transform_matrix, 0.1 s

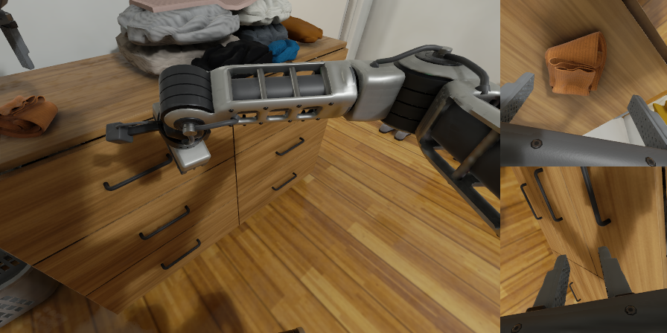R 476 71 226, 51 27 -82, 75 33 57, 35. L 592 369 365, 8 17 -98, -89 46 1, 110. Base. Camera 120 -14 525, 70 -12 -70, -17 -98 0
right matrix: -0.426 0.748 0.509 0.476 0.904 0.334 0.266 0.071 0.029 0.573 -0.819 0.226; gripper: 0.035
left matrix: -0.452 -0.889 0.077 0.592 -0.872 0.459 0.169 0.369 -0.186 0.009 -0.983 0.365; gripper: 0.110
base: 0.000 0.000 0.000

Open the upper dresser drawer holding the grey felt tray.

right matrix: -0.465 0.712 0.526 0.498 0.885 0.359 0.297 0.108 0.022 0.604 -0.797 0.199
left matrix: -0.388 -0.918 0.080 0.604 -0.899 0.397 0.186 0.380 -0.202 0.000 -0.979 0.365
